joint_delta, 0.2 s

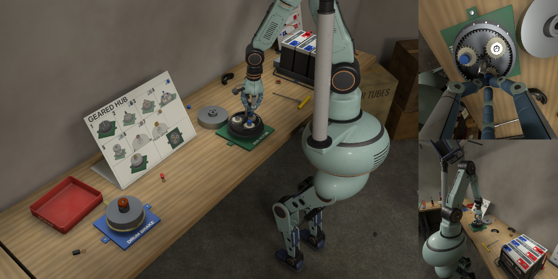R joints -33 13 137 -11 24 82, 259 177 109, 0 0 -100, 76 -65 0, 8, tips 0 -11 147, 9 5 146, -12 7 146. Torso joints 278. Base. Camera -687 1299 1133, 57 -53 -63, -69 -73 -1

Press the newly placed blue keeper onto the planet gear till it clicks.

R500505500498495502492t500505500i496498500m504498500
